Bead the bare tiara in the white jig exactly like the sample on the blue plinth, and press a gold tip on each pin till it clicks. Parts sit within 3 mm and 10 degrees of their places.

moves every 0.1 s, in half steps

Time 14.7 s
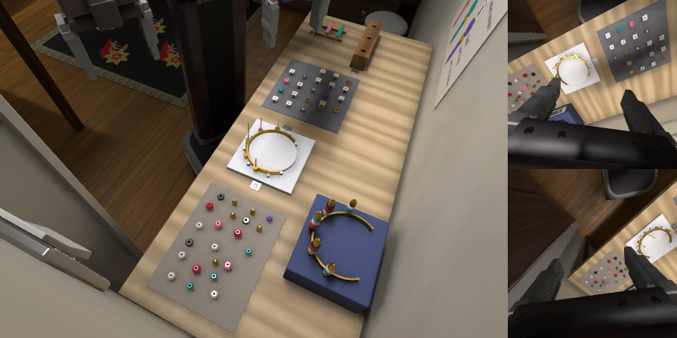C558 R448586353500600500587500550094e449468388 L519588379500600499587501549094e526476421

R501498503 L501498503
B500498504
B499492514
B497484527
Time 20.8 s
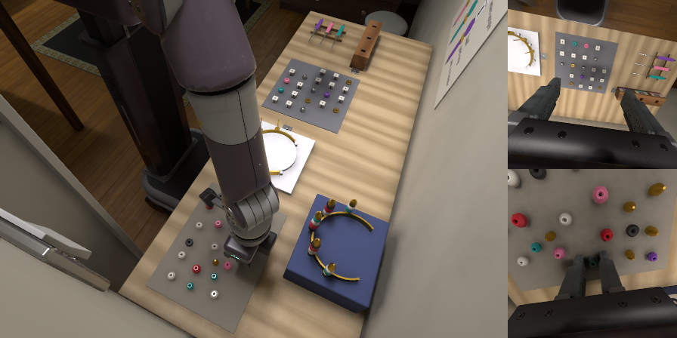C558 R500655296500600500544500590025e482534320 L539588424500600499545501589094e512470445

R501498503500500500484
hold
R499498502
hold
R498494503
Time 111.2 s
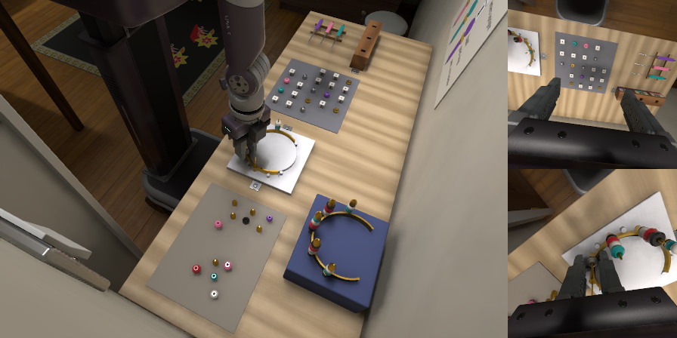C558 R498649355500600500576500566023e484523361 L539588424500600499545501589094e513469444

hold
R497494501
R497478501
R500460500
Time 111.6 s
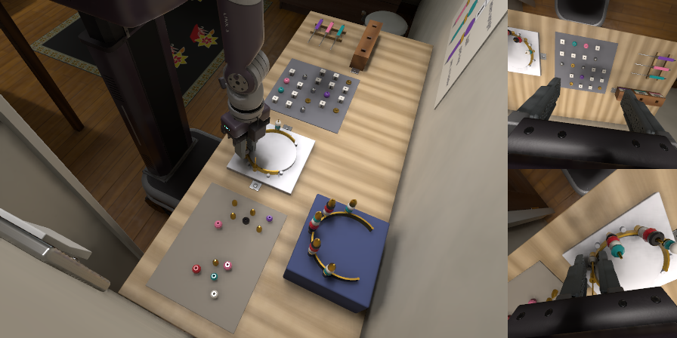C558 R497648355500600500575500566022e484521361 L539588424500600499545501589094e513469443

R500442500
R497434501
R496448495500502500500
R491470484
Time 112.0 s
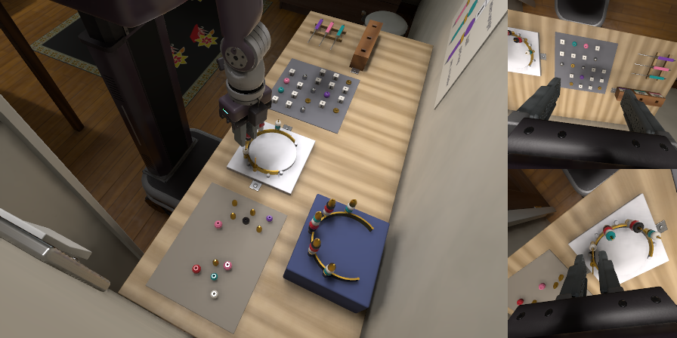C558 R498635354501600499576500565022e480510362 L539588424500600499545501589094e513469443

R484490460502502501500
R478504434
R470512416
R464518407499502502506
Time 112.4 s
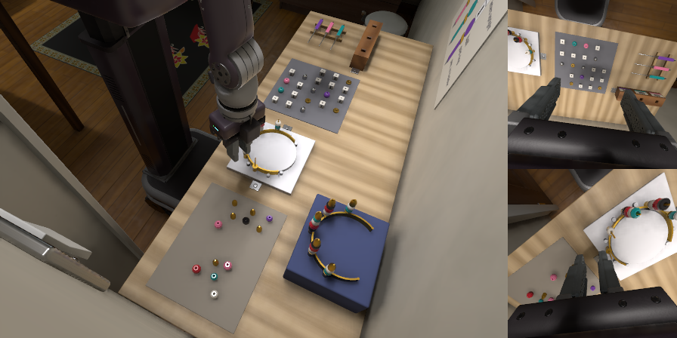C558 R493635341500600501576499565022e476511353 L539588424500600499545501589094e513469443

R464520405
R464520405497502501500
R465520403497502501500
R465522403
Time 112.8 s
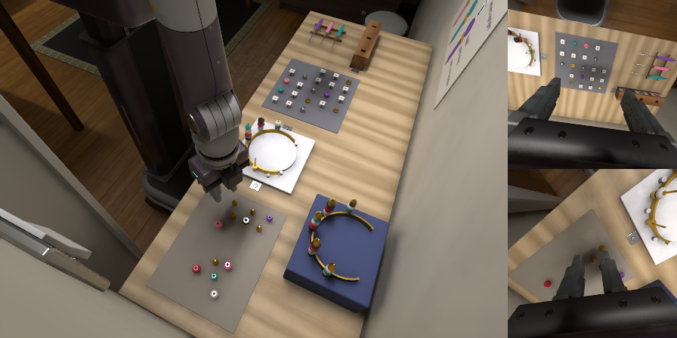C558 R487639322501600501577499563028e470517340 L539588424500600499545501589094e513469444

R465522406497502501500e471542454 Le500498500
R465522406
R466522409497502501500
R468520412
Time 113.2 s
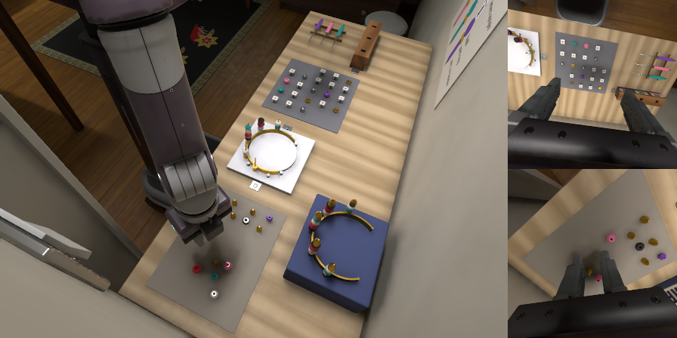C558 R479645299501600501578499562028e464526329 L539588424500600499545501589094e513469444

R474514429498502503500
R482510451
R491504477497502501500
hold
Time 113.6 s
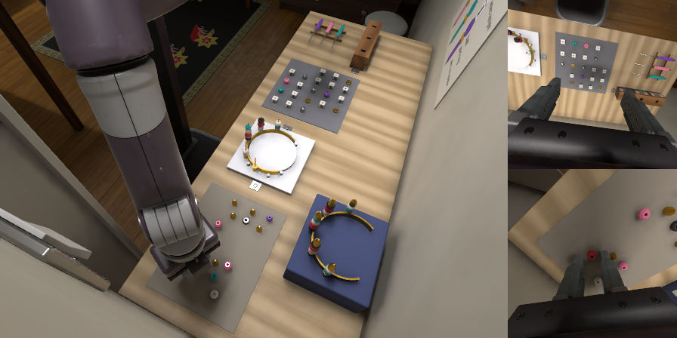C558 R475648288500600501579500562028e461532323 L539588423500600499545501589094e513469444

hold
R499498502
hold
R499510502
